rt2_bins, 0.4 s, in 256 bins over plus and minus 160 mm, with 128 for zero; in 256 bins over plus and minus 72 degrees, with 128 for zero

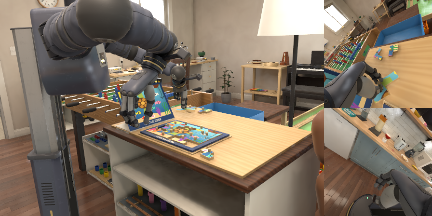R 266 -295 255, 0 0 -100, -81 -59 0, 19, tips 15 30 124, 24 64 125, 6 64 126, -10 41 66, -22 39 59. L 438 462 92, 0 0 -100, -14 -99 0, 5, tips 15 -36 124, 24 -55 126, 6 -57 125, -10 -40 63, -21 -39 57. Base. Camera 328 -1005 473, 0 97 -25, 100 -1 -5

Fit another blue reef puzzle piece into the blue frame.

0 128 128 128 128 128 128 205 128 128 128 128 128 128 128 128 128 128 128 128 128 128 128 123 60 128 128 128 90 252 128 128 128 128 128 128 128 128 128 128 128 128 128 128 128 128 128 128
